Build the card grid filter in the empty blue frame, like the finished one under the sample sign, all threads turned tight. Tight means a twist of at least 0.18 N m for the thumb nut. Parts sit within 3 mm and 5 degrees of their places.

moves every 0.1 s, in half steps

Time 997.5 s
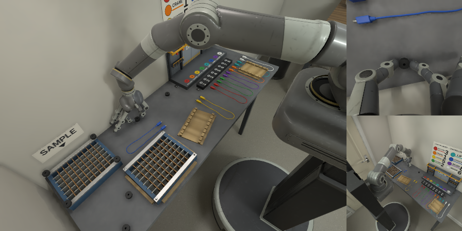C550 R440683400497600498415497447025t500475676i530624657m500523679r470621660e517556372

Rt500511496i500492507m500482493r500495504
Rt500511496i500492506r500492506
R500494500t500511496i500492506r500492506
R500486500i500492506r500492506
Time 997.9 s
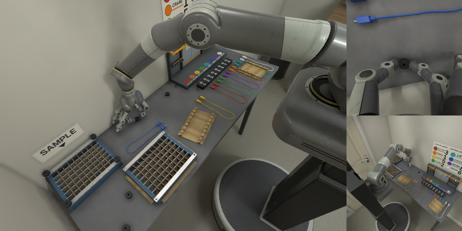C550 R440682400497600498415497447022t500476676i530615665m500522677r470614666e517556372

R500474500t500511496i500492505r500492505
R502462500i500492505
R500458500i500492505r500497502
R500466500i500492505r500495503
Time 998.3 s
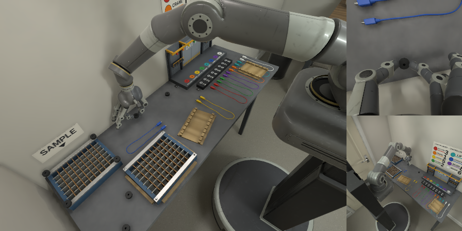C550 R440675400497600498415496447022t500476675i530606671m500522677r470606671e518550371

R500480500i500492504r500494503
R502492500i500495503r500497502
Ri500497501r500498501
Ri500497501r500497501
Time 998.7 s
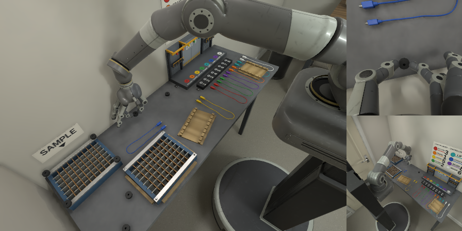C550 R440672400497600498415497447022t500476675i530598675m500522677r470602674e518548371

Ri500498501r500499500
R500494502i500497501r500498501
R500484500r500497501
R508470493500490500500e507470491
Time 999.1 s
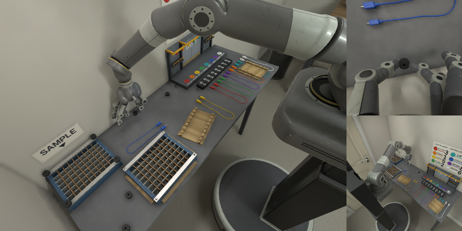C550 R440670400497600498416497446022t500476675i530595676m500522677r470598675e519547371

R523460480500472500500e515446489
R544464467500448500500r500498501e524430494
R565482453500424500500
R576496442500412498500
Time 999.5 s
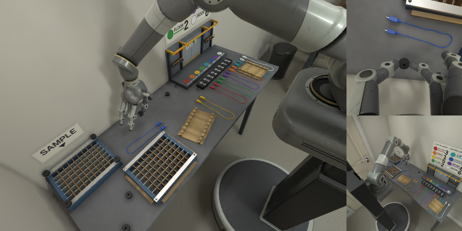C550 R452664391498600497449496414022t500476675i530595676m500522677r470595676e523532370

R577500438500408498500
R575500438500408498500
R575500438500408498500
R572502444500414498500
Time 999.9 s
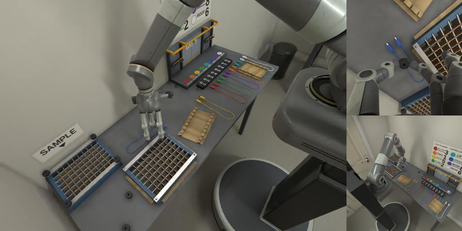C550 R469664378500600497519497402022t500476675i530595676m500522677r470595676e531520371

R562506449500426498500
R544512467500450498500
R519520486498478498500
R502520498
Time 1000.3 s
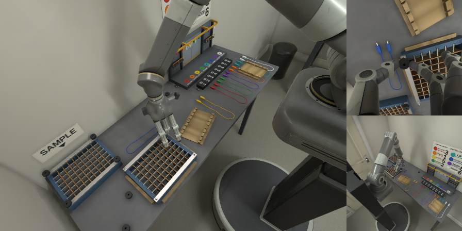C550 R477667371502600497549497413022t500476675i530595676m500522677r470595676e533517372

R498510500
hold
hold
hold
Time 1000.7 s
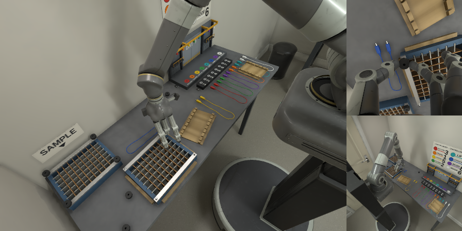C550 R476668371502600497548496413022t500476675i530595676m500522677r470595676e532518373

R500506502
R500510500
R500512500
R500512500
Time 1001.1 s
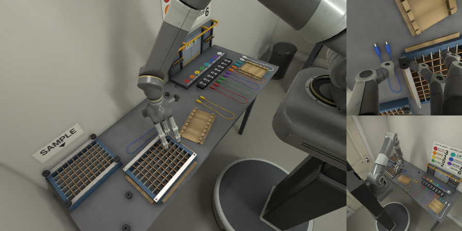C550 R476670371502600497548496413022t500476675i530595676m500522677r470595676e532520373

R500510500
R500508500
hold
hold
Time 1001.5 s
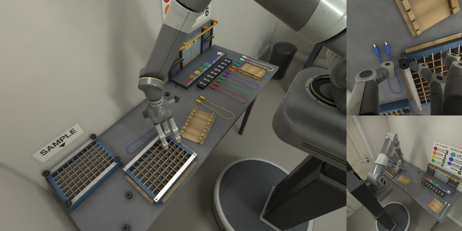C550 R476671371502600497548496413022t500476675i530595676m500522677r470595676e531521373

R502500500502512502500t500513496m500480493
R502500498506526504500t500514495m500478492
R502500498506546502500t500515495e491492457
R502500500504566500500
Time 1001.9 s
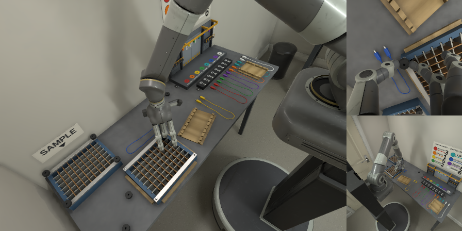C550 R476671371500600500522500403022t500476675i530595676m500521677r470595676e530519368

R500500500502584500500
R500500500500600502500
R500500500500604502500
R498500500500604500500
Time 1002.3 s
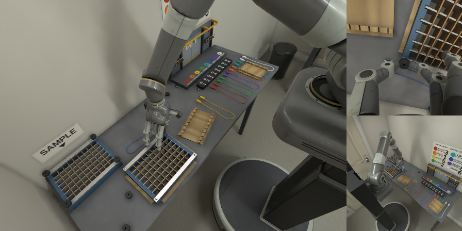C550 R476672371499600500448500415022t500476676i530595676m500521677r470595676e528519359

R498502500500604498500e488506451
R498500500500604500500
R498500500500604500500
R500502502500604500500
